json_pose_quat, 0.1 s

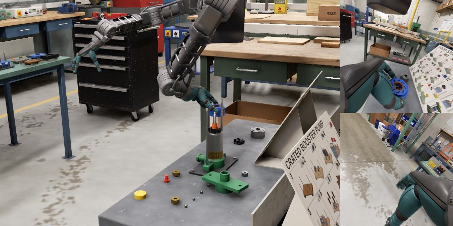R 612 -174 208, 0 0 -100, 100 0 0, 96, tips 15 -12 123, 21 106 124, 4 106 125, -13 107 122. L 59 407 171, -73 16 -67, 22 98 -1, 33, tips 15 -15 124, 15 -81 125, 6 -45 63, -10 -43 56. Base. Camera 277 2028 663, -3 -95 -30, -100 4 -2
{"right": {"position": [0.612, -0.174, 0.208], "rotation": [0.000, -0.707, -0.707, 0.000], "gripper": 0.096, "thumb": [0.015, -0.012, 0.123], "index": [0.021, 0.106, 0.124], "middle": [0.004, 0.106, 0.125], "ring": [-0.013, 0.107, 0.122]}, "left": {"position": [0.059, 0.407, 0.171], "rotation": [0.407, -0.104, -0.907, -0.040], "gripper": 0.033, "thumb": [0.015, -0.015, 0.124], "index": [0.015, -0.081, 0.125], "middle": [0.006, -0.045, 0.063], "ring": [-0.010, -0.043, 0.056]}, "base": [0.000, 0.000, 0.000]}

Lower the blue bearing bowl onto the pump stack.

{"left": {"position": [0.088, 0.449, 0.197], "rotation": [0.404, -0.156, -0.899, -0.069], "gripper": 0.018, "thumb": [0.016, -0.036, 0.121], "index": [0.017, -0.060, 0.122]}}
